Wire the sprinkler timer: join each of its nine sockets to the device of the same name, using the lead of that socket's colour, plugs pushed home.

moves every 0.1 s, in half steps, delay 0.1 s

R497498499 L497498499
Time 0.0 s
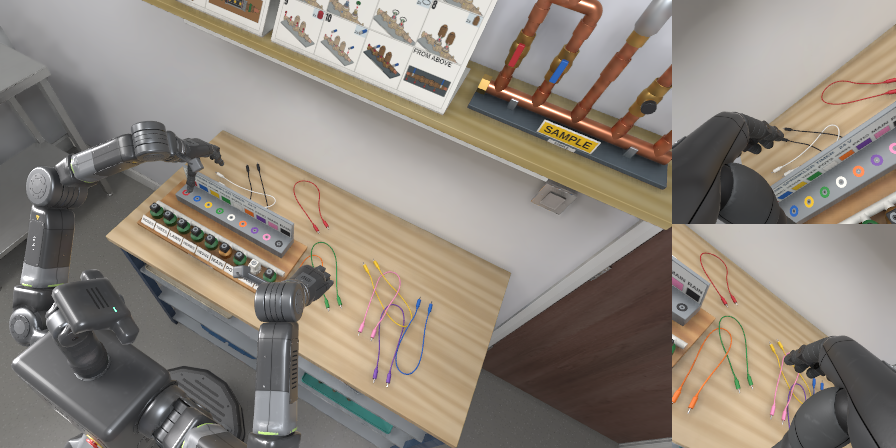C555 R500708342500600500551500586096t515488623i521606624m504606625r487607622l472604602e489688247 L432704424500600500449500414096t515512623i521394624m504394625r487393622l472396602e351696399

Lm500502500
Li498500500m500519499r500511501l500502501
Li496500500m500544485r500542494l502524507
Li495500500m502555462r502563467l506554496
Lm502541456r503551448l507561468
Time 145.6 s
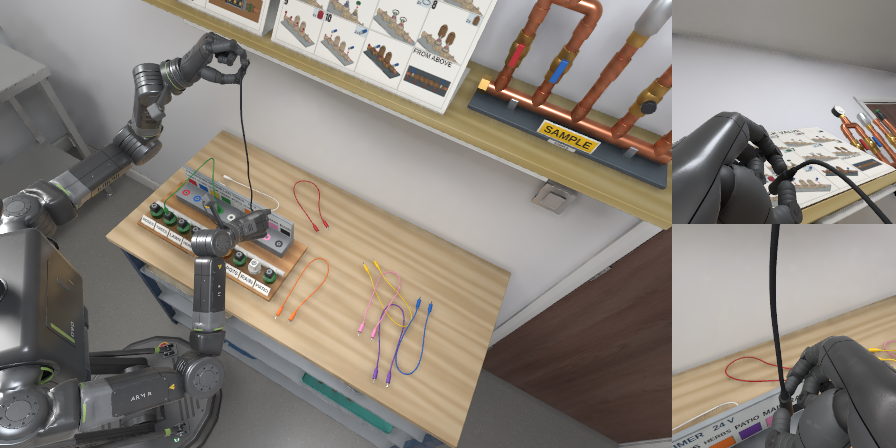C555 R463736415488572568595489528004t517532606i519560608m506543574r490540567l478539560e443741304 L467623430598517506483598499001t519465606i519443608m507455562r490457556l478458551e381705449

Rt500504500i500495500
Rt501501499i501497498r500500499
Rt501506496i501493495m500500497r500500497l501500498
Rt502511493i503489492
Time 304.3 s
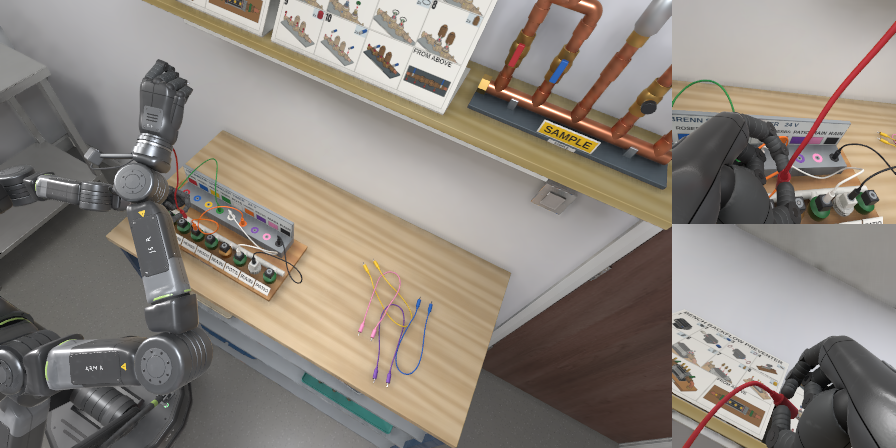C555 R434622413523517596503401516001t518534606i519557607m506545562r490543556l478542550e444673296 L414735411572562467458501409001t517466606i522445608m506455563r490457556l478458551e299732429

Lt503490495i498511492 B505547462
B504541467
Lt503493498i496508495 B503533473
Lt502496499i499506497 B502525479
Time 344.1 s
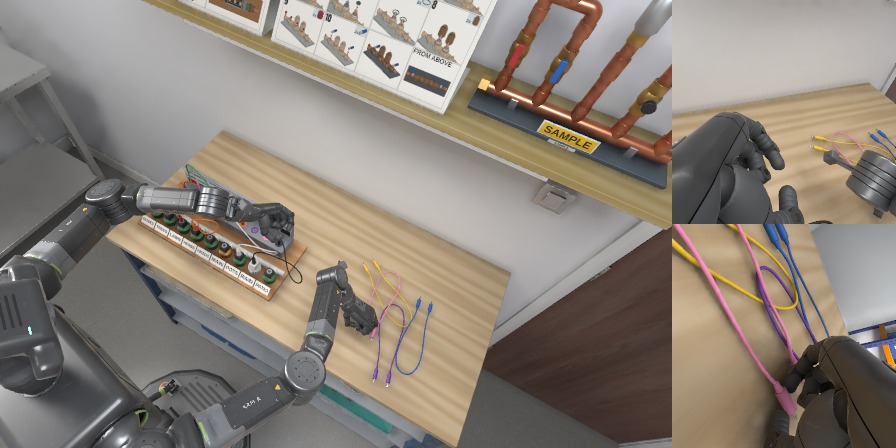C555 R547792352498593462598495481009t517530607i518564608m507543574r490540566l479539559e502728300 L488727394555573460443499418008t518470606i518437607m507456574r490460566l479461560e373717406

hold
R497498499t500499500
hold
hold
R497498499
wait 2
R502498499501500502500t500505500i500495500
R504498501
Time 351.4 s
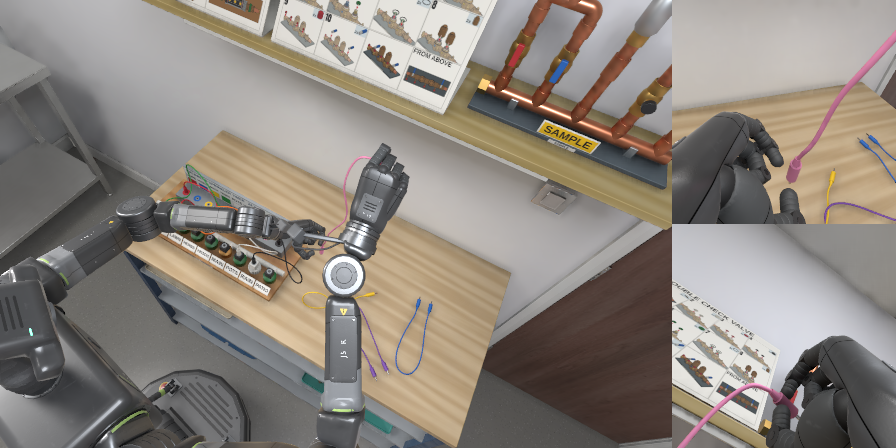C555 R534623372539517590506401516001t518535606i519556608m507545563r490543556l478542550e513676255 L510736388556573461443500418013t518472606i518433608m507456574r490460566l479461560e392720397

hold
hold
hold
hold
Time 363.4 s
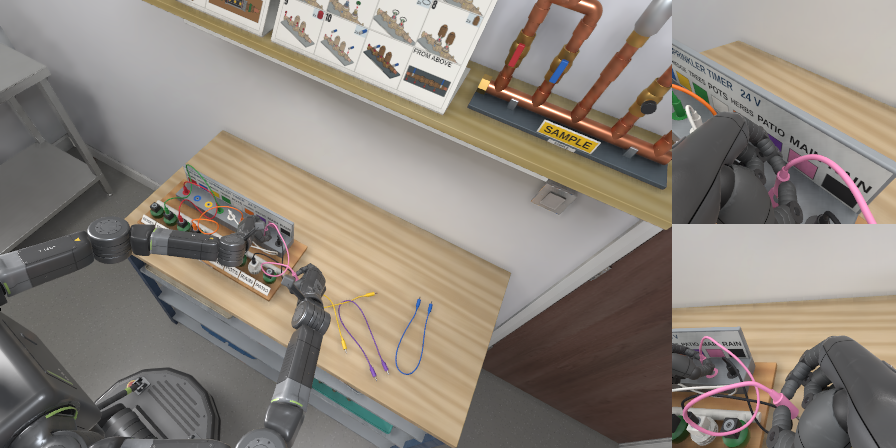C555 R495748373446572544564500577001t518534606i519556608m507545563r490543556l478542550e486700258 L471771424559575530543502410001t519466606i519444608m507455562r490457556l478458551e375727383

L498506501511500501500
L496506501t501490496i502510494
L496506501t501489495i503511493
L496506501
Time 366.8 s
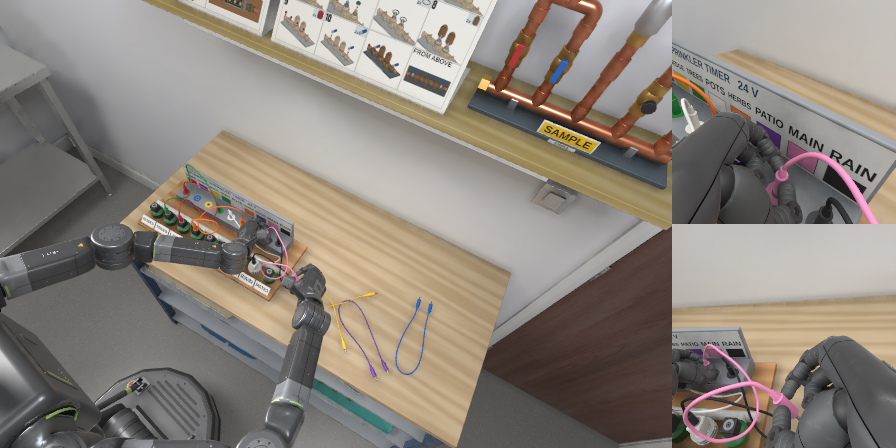C555 R495748373446572544564500577001t518534606i519556608m507545563r490543556l478542550e486700259 L471775425558573535543509410001t519465605i519444607m507455562r490457556l478458551e377730380

hold
hold
L492512501504502494500
hold
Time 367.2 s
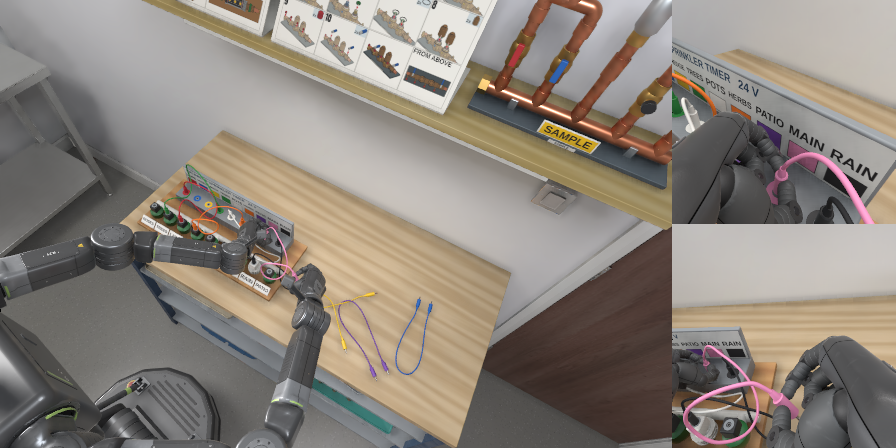C555 R495748373446572544564500577001t518534606i519556608m507545563r490543556l478542550e486700259 L471775425558574535543509410001t519465605i519444607m507455562r490457556l478458551e377730380

L492512501503502497500t499492497i502510494
L494506500t500497499i501504498
L496500499501502497500t500501500i500499500
L496492499498502494500t500501500
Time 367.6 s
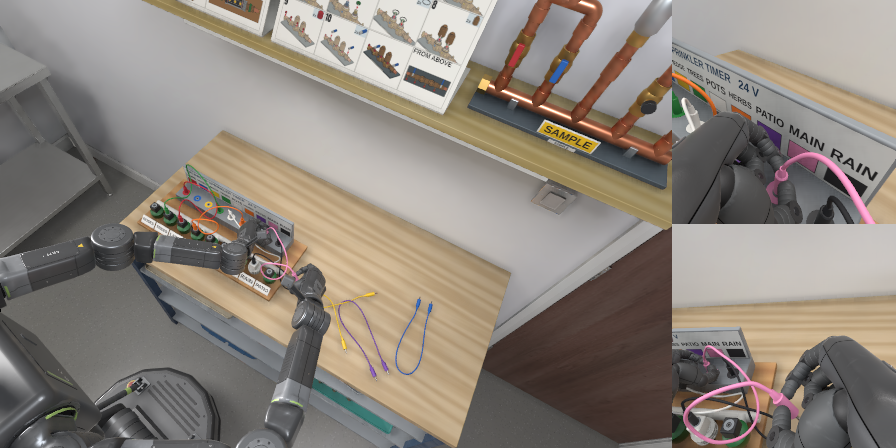C555 R495748373446572544564500577001t518534606i519556608m507545563r490543556l478542550e485700259 L471775425558574535543509410001t519465605i519444608m507455562r490457556l478458551e377730380

L494484500493502492500t500502500i500499500
L491476499491502492500t500502500i500499500
L493472498491502492500i500499499e487484519
L495480497i500498500m500500501r500500501l500500501
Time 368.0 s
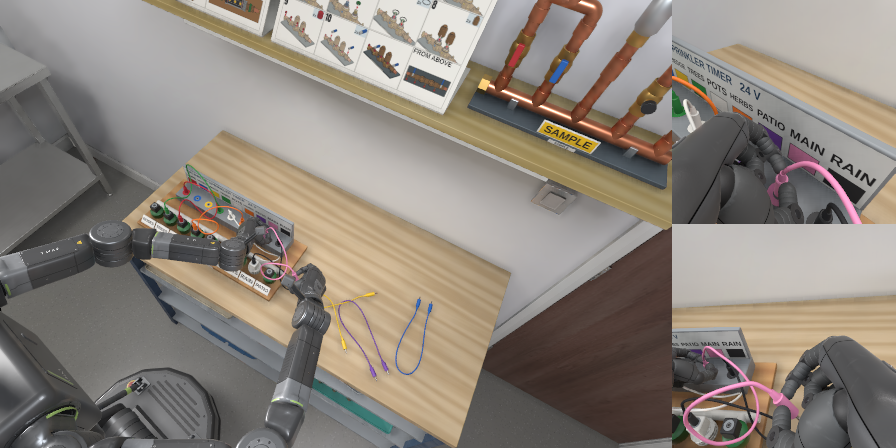C555 R495748374446572544564500577001t518534606i519556608m507545563r490543556l478542550e485700259 L471773424559574532543504410004t519468606i518442608m507455562r490457556l478458551e375729383

Lt499499500i499497500m500501505r500502504l501502503
Lm500501508r500503505l500501503
Lm500501508r500502506l501502505
Lm500500506l500501503
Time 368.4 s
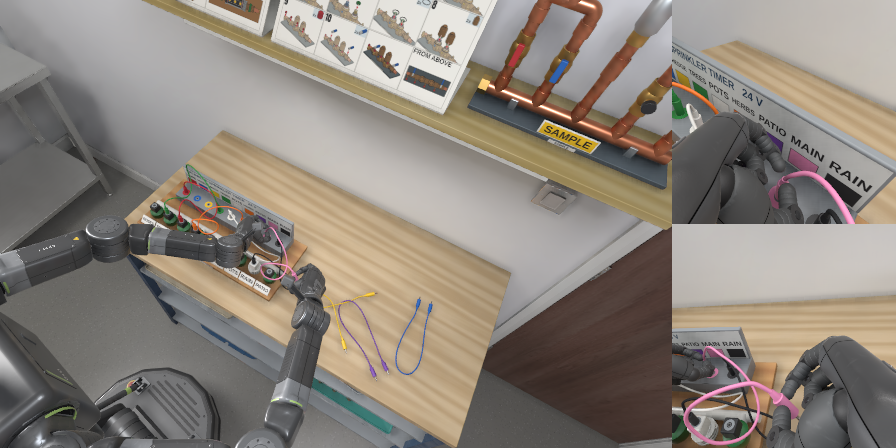C555 R495748373446572544564500577001t518534606i519556608m507545563r490543556l478542550e485700259 L471771424561573530543501410005t518468606i518439608m507456567r490459559l478460554e374727384

L496496499498500501500t500496501i501505500m499500505r500500505l501501505
L497496499496498501500
Lt500498499i500502499m500500501
L499498498498500501500t501489494i502509494m500500498r500500499l500500499
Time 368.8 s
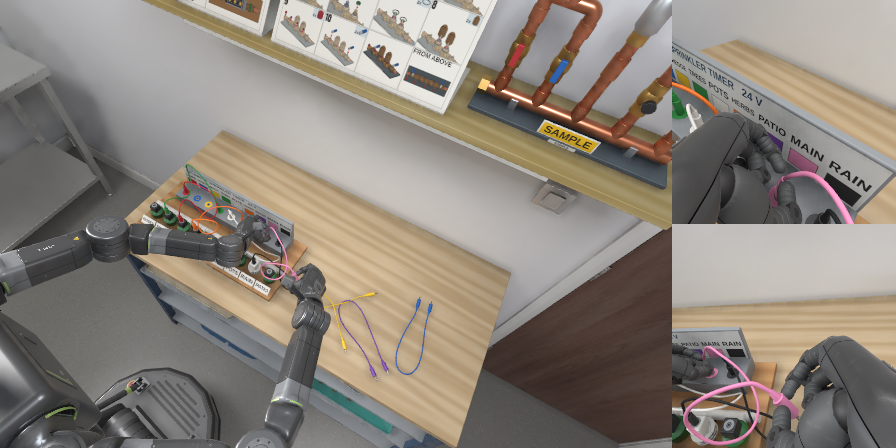C555 R495748373446572544564500577001t518534606i519556608m507545563r490543556l478542550e485700258 L471770424561574529543500410000t518465607i519442608m506457574r490460565l479461559e374727384

L497500499t500499500i500501500m501500500r500500501l500500501
L496504499t501497498i501506498m500500499r500500499l500500499
L496510499t501489493i502513493m500500497r500499498l500500498
L496514501t502483489i504518489r500500497l501500497
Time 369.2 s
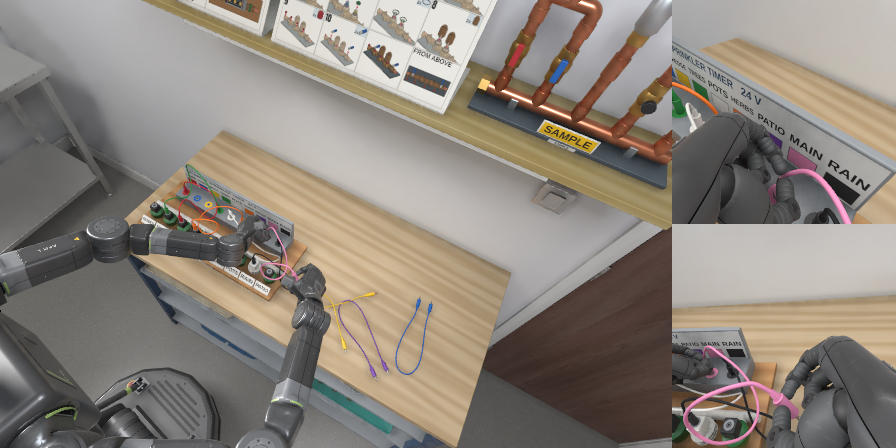C555 R495748373446572544564500577001t518534606i519556608m507545563r490543556l478542550e485700258 L471771424560574528543500410000t518462606i519444607m507457573r490460566l479461559e374727384

L496518501t501485491i503515491m500500497r500500497
L494526502t500486493i503513493m500500497r500500497l501499498
L494532502t499488494i502511495m500500497l500500498
L494536502t498489494i501509497m500500497r500500497l500500498
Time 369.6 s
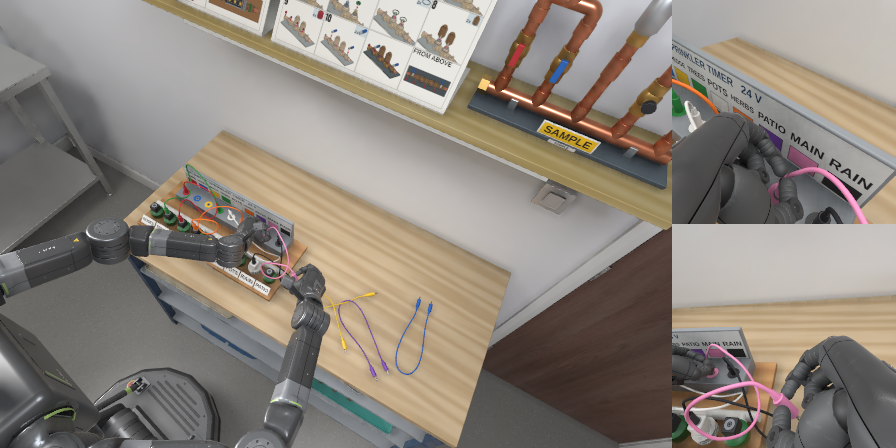C555 R495748373446572544564500577001t518534606i519556608m507545563r490543556l478542550e485700259 L471772424561574529543500410000t520464606i519446605m506456569r490460562l479461556e374728383

L497536503t497490495i501508498m500500497l500500498
L499534504m500500497r500500497l500499498
Li502508497m500500497l500499498
Li502509497m500499498r499499498l500499498
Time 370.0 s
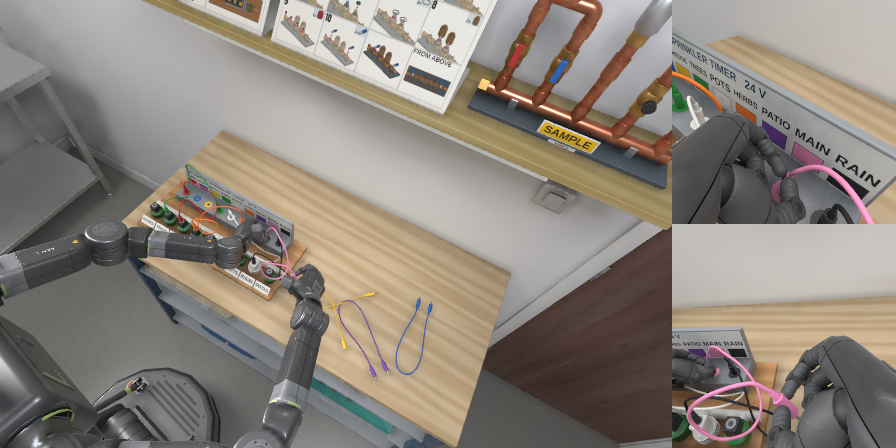C555 R494748373447572544564500577001t518534606i519556608m507545563r490543556l478542550e485700259 L470773424561574529543500410000t522464605i519446606m507456565r491460559l479460553e374729383

hold
Lt496488495i499510496m500499499l500499499
L501526504t497490496r500499499
L499514503t499497499i497504498r500499500
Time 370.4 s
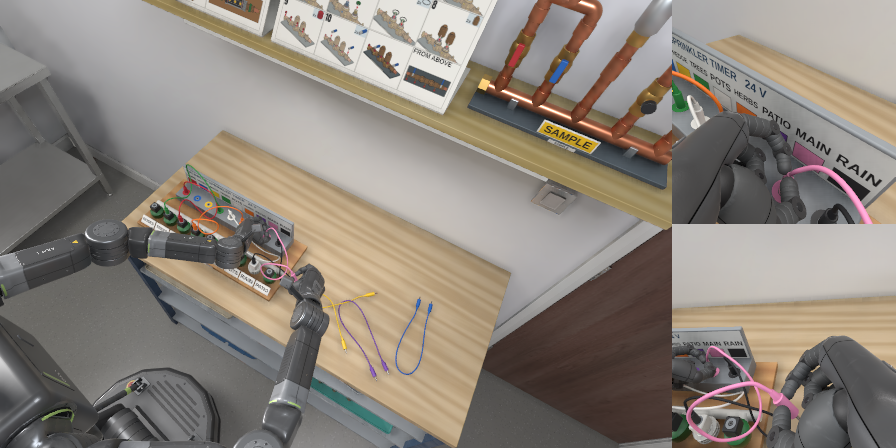C555 R494748373447572544564500577001t518534606i519556608m507545563r490543556l478542550e485700259 L470773424561574529543499410000t522464605i524446606m507455563r490459557l478459552e374729383

L494500502500500500500t501501501i498500500m500501501r500500501l500501500
L492496501t501502501i499499500r500501501
L491496497t502503501i501498500
L491496497t501504501i501497500
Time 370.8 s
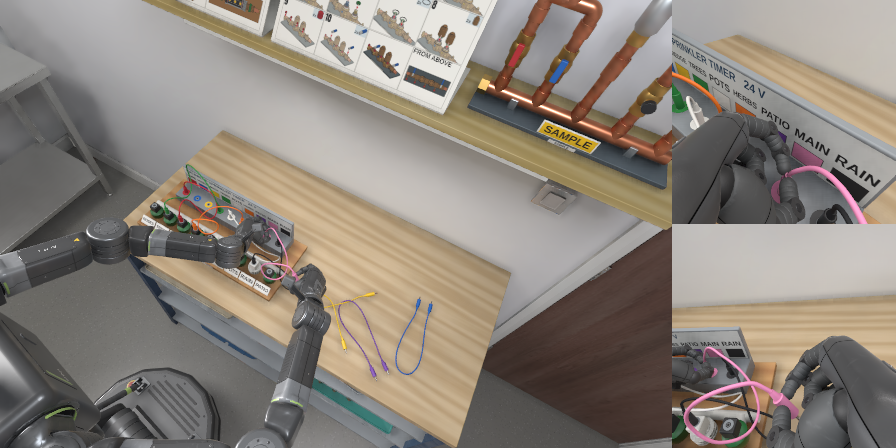C555 R495748374446572544564500577001t518534606i519556608m507545563r490543556l478542550e486700259 L470773424561574528543499410000t522464605i523446607m507456563r490459557l478459551e373729384

Re501524496 Lt499506502i500492500m500500502r500500502l501500502
Re501538496 Lt497507502i498490501m500500506l501500503
Re500544494 Lt496505500i495491501m500500506r500499504l500501503
Re499540496 Lt496502500m500500506r500500504l500501505
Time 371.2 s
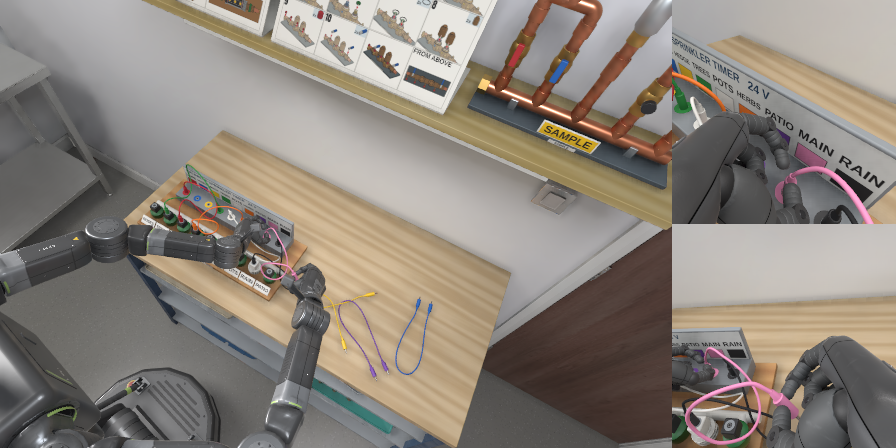C555 R495748373446572544564500577001t518534606i519556608m507545563r490543556l478542550e486704258 L469773424561574529543499410009t522471607i523438607m507456566r490459559l479460553e372729385

Re498542501 Lt497501499i496498500m500500505r500500502
Re496540501 Lr500500502l501500504
Re496540501 Lr500500502
R496498499e495542504 Lm500500501
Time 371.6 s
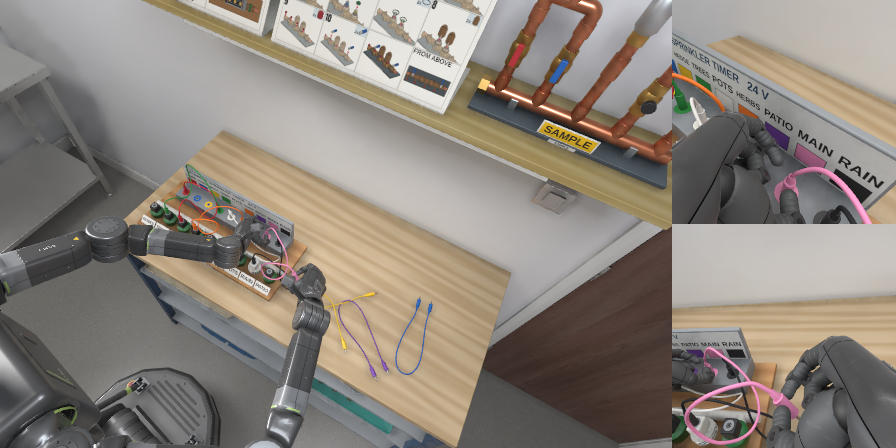C555 R495748373446572544564500577001t518534606i519556608m507545563r490543556l478542550e485712257 L469773424561574529543499410014t517473606i518433607m507456573r490459563l478461558e372729385

Re494544506 Lr500500502
Re493538504 L496494499
R489498506500504500500 L488492496
R481496513503508501500e497514503 L480486492r500501501
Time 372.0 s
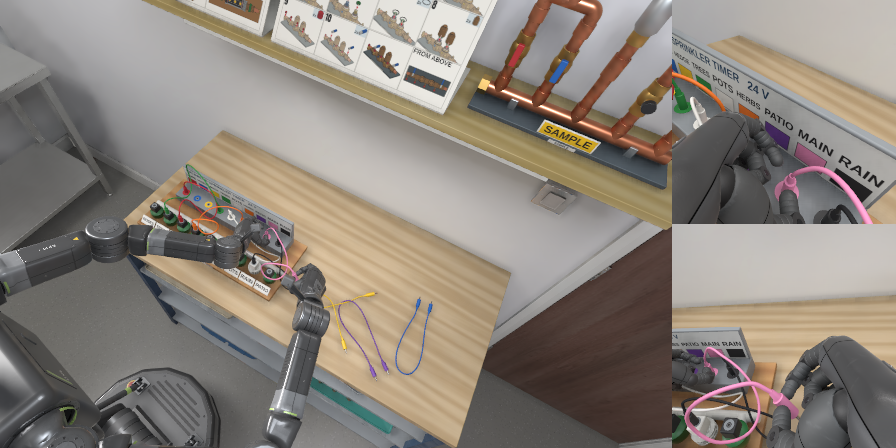C555 R495748373446572544564500577001t518534606i519556608m507545563r490543556l478542550e484720257 L469773423561574529543499410014t517473606i518433607m507456574r490459565l479461559e372729385

R467494521503516501500e498506501 L470472487
R457494529503524501500e499502504 L465460484
R445492537505530503500 L466442486e476476529
R436492542508534504500 L469428489e480466528
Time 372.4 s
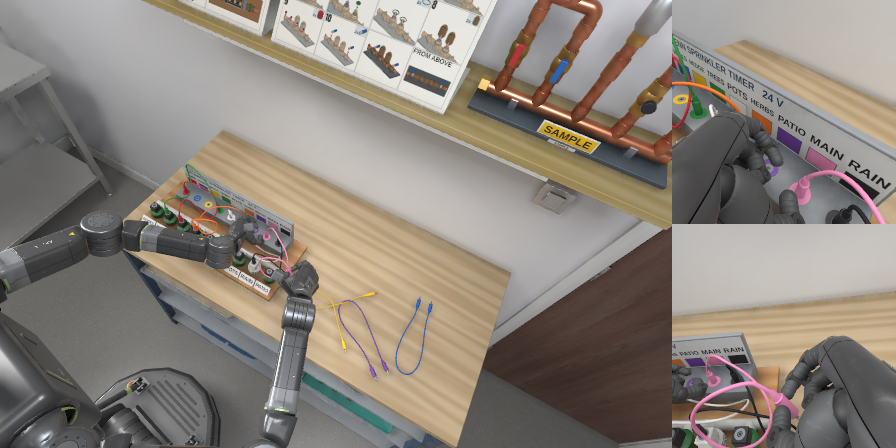C555 R490748378451571551572500570001t518534606i519556608m507545563r490543556l478542550e484721258 L464768421561574529543500410014t517473606i518433607m507456574r490460566l479461559e367729390

R433492545508536504500 L470418493500504500500e477460531
R435492547507538502500 L470422497500508500500
R436490549507540502500 L458432506500516500500
R436488549509540501500t501506498i501493495 L442452511499524498500
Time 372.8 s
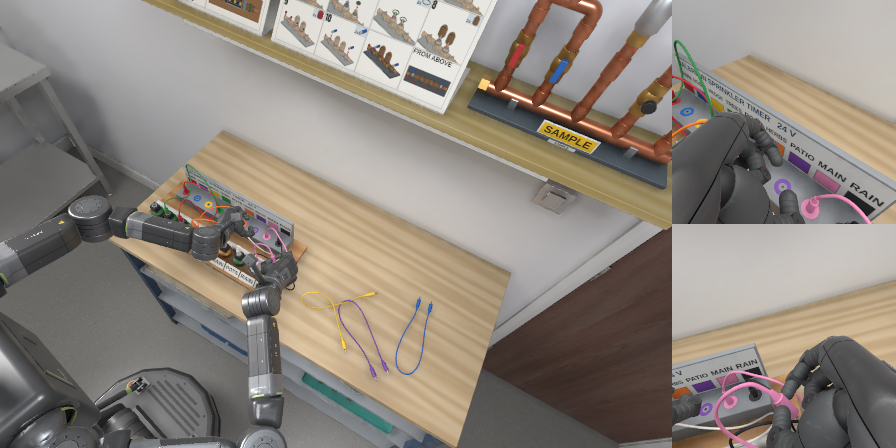C555 R478747387464567564586499550001t518534606i519556608m507545563r490543556l478542550e482725266 L458753419562574527541500409014t517473606i518433607m507456574r490460566l479461559e362722397

R435490547509538501500t501505499i501494496 L423474517499532498500
R435490547508538499500t501506498i501493496 L410486519499536498500e371496549
R435492547506538500500t501505498i501494496 L403494519500538500500e361494539
R435490547506538500500t501506497 L403496517500540500500e355496527
